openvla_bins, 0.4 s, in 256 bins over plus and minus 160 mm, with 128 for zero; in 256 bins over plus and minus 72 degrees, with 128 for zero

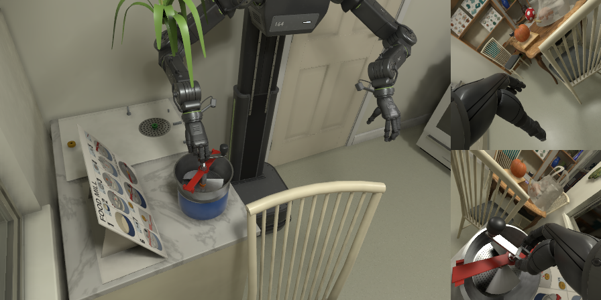R -73 18 1014, 0 75 67, 29 64 -71, 21, tips 12 21 104, 20 55 105, 5 55 105, -8 34 48, -18 34 44. L 529 -69 1107, -6 75 66, -33 -63 70, 81, tips 13 10 103, 18 -89 104, 3 -89 105, -11 -90 102, -24 -88 86. Base. Camera 898, 6 -75 -65

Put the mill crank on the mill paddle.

129 129 128 128 128 128 21 128 128 128 128 128 128 128 128 128 128 128 128 128 128 128 128 128 128 128 128 128 255 128 128 128 128 128 128 128 128 128 128 128 128 128 128 128 128 128 128
